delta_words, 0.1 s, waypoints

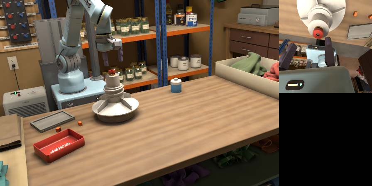R -152 276 1065, 1 100 0, -67 1 -74, 72. Base. Camera 521, -2 37 93, 100 6 0

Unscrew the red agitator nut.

R down 6 tipaway 0 close 33
